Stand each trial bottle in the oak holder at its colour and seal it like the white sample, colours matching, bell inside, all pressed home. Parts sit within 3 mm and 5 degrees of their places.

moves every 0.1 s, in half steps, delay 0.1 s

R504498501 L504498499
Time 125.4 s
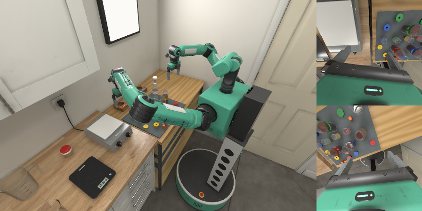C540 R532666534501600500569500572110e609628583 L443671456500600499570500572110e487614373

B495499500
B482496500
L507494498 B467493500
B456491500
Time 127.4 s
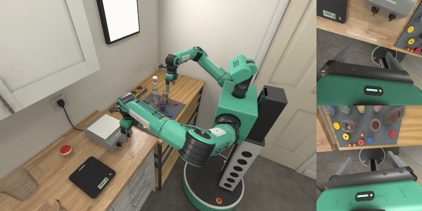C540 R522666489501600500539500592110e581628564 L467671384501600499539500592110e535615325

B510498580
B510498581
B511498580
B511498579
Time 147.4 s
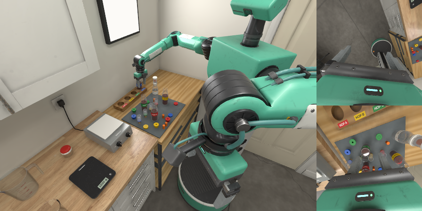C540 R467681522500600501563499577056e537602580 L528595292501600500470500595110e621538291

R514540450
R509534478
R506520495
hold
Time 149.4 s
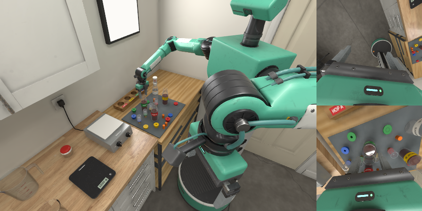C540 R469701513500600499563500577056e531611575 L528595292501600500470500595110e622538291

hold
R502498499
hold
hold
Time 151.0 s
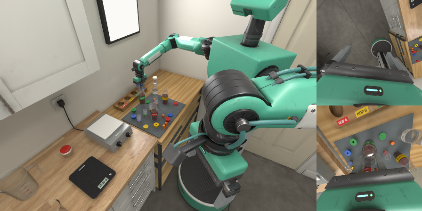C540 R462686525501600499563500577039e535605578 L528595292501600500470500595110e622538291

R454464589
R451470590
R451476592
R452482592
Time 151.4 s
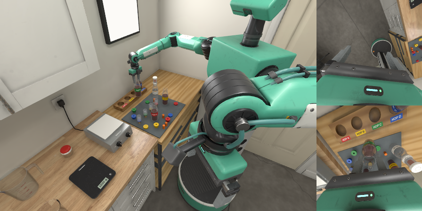C540 R452681543501600499563500577039e536604579 L528595292501600500470500595110e622538291

R452490592e479500488
R456502587
R458516580501502502500
R470532560
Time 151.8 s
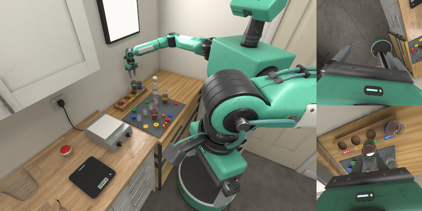C540 R441681562501600499563501577039e532604577 L528595292501600500470500595110e622539291

R484536533
R497526512
R502508501
hold
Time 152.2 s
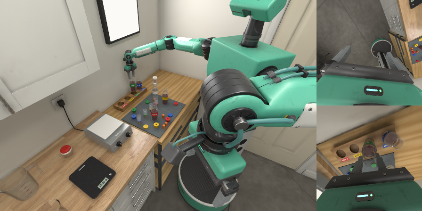C540 R438688570500600499564500577039e528608574 L528595292501600500470501595110e622539291

hold
hold
hold
R503496497
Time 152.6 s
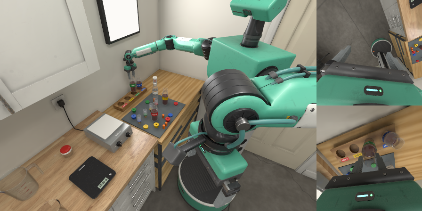C540 R438688569500600499564500577039e528608574 L528595292501600500470500595110e622539291

hold
hold
hold
R505512497
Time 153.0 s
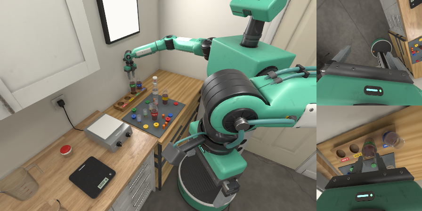C540 R438688569500600499564500577039e528608574 L528595292501600500470501595110e622539291

R505528497
R502530499
R502522499
R502520499
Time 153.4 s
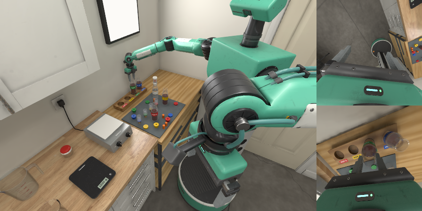C540 R438695569500600499564501577039e527610573 L528595292501600500470501595110e622539291

R504518499
R504516499
R502514499
R502506499
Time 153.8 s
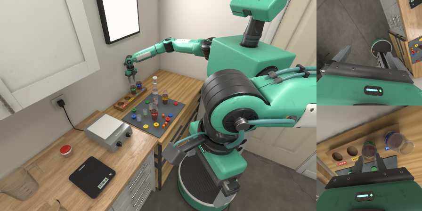C540 R438700569500600499564501577039e526612571 L528595292501600500470501595110e622539291

hold
hold
R502498499500500500517
hold
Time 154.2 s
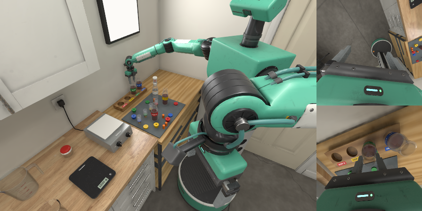C540 R438701569500600499564500577040e526613571 L528595292501600500470500595110e622539291

hold
hold
R504486499
R504464499
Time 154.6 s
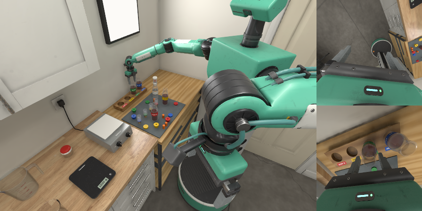C540 R438700569500600499564500577056e526613571 L528595292501600500470500595110e622539291

R510442488
R523426465
R539430443
R551448425
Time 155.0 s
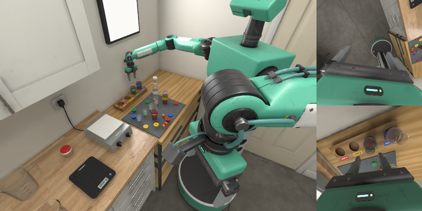C540 R441688564500600499564500577056e529608575 L528595292501600500470501595110e622539291

R557464412
R560474407
R561482405
R561486405
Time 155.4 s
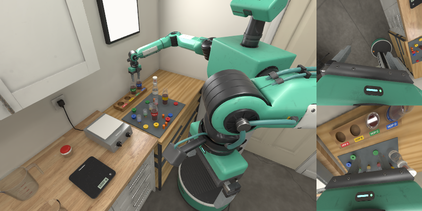C540 R453681545500600500564500577056e537603580 L528595292501600500470500595110e622539291

R560488407
R563492404
R563496406501498498500
R561498403e481504488
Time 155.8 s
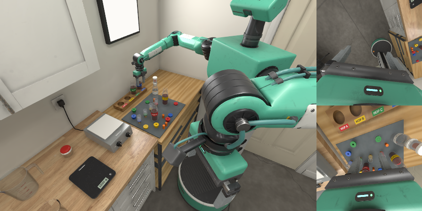C540 R466679525500600500564500577056e539602581 L528595292501600500470500595110e622539291

R561500405
R561502405
R560508407
R560510409
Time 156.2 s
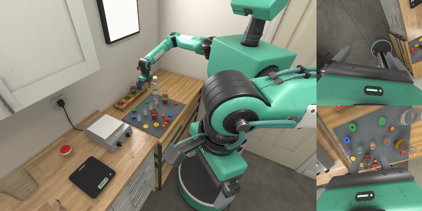C540 R480680502501600500563499577056e533606577 L528595292501600500470500595110e622538291

R559520413
R555532418
R544538436
R526538462
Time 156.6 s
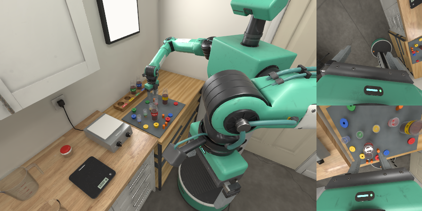C540 R491685486501600500563499577056e527612572 L528595292501600500470500595110e622538291

R513530485
hold
hold
hold
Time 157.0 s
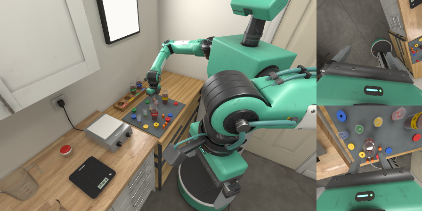C540 R493690482501600500563499577056e524616568 L528595292501600500470500595110e622538291

hold
hold
hold
R501500502
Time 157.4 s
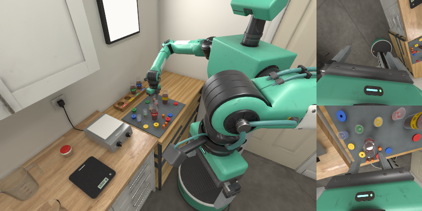C540 R493690482501600500563499577056e524616568 L528595292501600500470500595110e622538291

R501500504
hold
hold
hold
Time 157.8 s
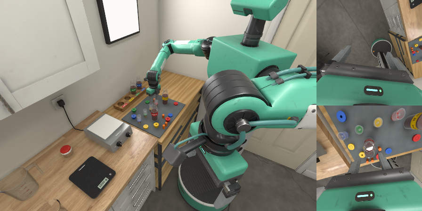C540 R493690483501600500563499577056e524616569 L528595292501600500470500595110e622538291

R502514501
R502530501
R502540501e494512492
R502544501e492510491
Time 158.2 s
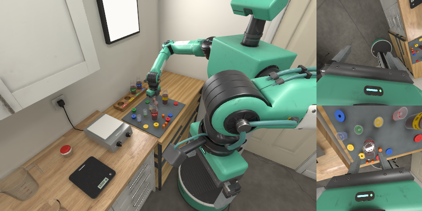C540 R493695483501600500563499577056e524617568 L528595292501600500470500595110e622538291

R502536501
R502524501
R503512503
hold
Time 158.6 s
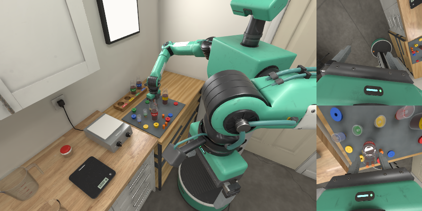C540 R493702483501600500563499577056e523619567 L528595292501600500470500595110e622538291

hold
R502498501
R502498501500500500460
R502498501500500500460
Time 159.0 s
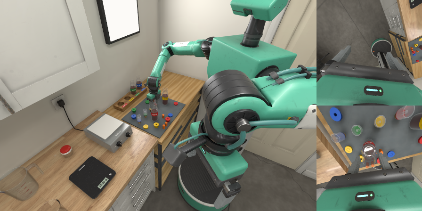C540 R493702483501600500563499577056e523619567 L528595292501600500470500595110e622538291

R502498501500500500460
R502500501500500500462
R502496501
R502476501
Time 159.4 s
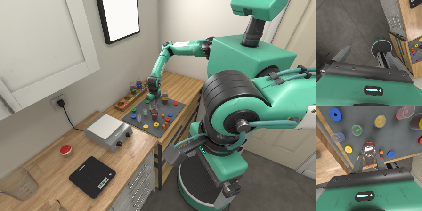C540 R493702483501600500563499577038e523619567 L528595292501600500470500595110e622538291

R499450502
R492422506
R481402509
R465402521
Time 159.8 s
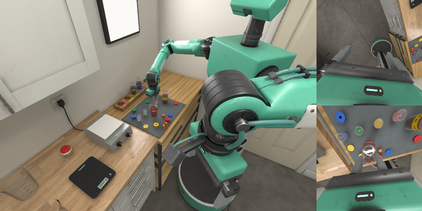C540 R491687484501600500563499577038e524614569 L528595292501600500470500595110e622538291

R448410529
R431428538
R418444545
R413462550499500502500
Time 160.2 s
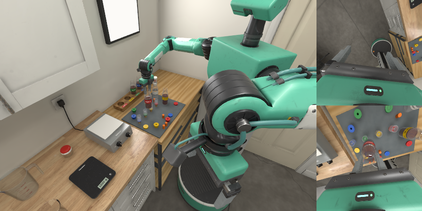C540 R478673491502600500563499577038e525609571 L528595292501600500470500595110e622538291

R408474551
R408486552
R406492552
R406500552
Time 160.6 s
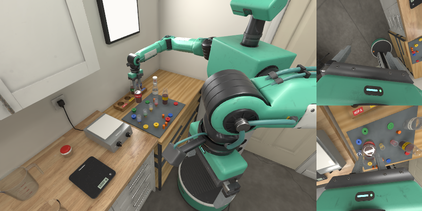C540 R458669502501600500563500577038e523607570 L528595292501600500470500595110e622538291

R406508552e469506470
R408516551e464504465
R408520551
R411526549
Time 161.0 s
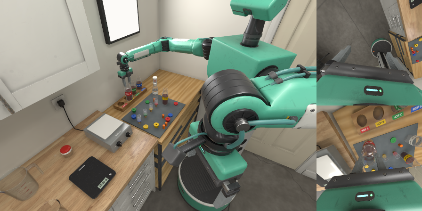C540 R437672513501600499563500577038e517608564 L528595292501600500470500595110e622538291

R413532550
R421542544
R431550536
R458548523
